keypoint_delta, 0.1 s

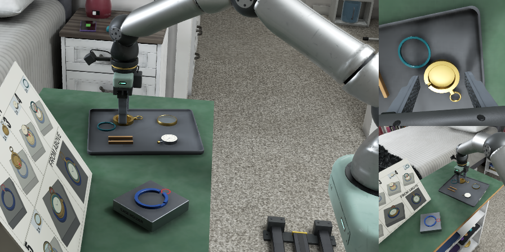R -129 677 1419, 0 100 0, -2 0 100, 65. Base. Camera 708, 3 45 90, 100 -6 0

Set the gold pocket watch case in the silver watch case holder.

R500507500500500500500500500
